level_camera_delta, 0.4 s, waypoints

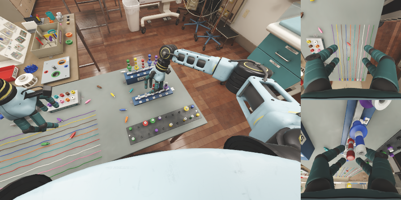R 4 525 375, -36 90 -27, 59 0 -81, 25, tips 18 -21 131, 19 21 131, -19 20 131, -19 -21 131. L -343 355 138, 1 100 0, 35 0 -94, 61, tips 18 38 131, 19 -39 131, -19 -38 131, -19 38 131. Base. Head -10 60. Camera 608, 0 87 50, 100 0 0

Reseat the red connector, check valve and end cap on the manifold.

R500510500500499499501t500500500i500500500m500500500r500500500 L500500500500501501500t500500500i500500500m500500499r500501499 B500500500
